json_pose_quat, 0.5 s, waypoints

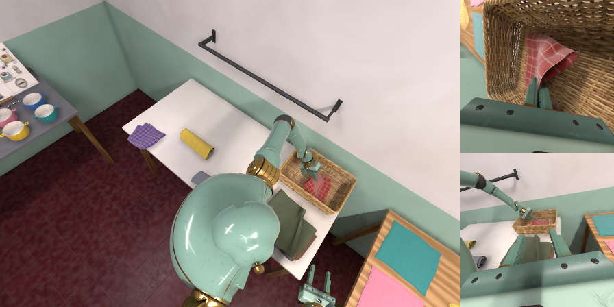R 384 48 344, 0 98 -21, 100 0 1, 48. L 336 585 87, 64 -18 -75, -72 20 -66, 3. Base. Camera 45 -165 1288, -17 49 -86, 91 41 6
{"right": {"position": [0.384, 0.048, 0.344], "rotation": [0.442, -0.548, -0.551, -0.447], "gripper": 0.048}, "left": {"position": [0.336, 0.585, 0.087], "rotation": [0.216, -0.566, 0.744, -0.283], "gripper": 0.003}, "base": [0.000, 0.000, 0.000]}

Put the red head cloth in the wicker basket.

{"left": {"position": [0.338, 0.605, 0.082], "rotation": [0.213, -0.567, 0.746, -0.276], "gripper": 0.001}}
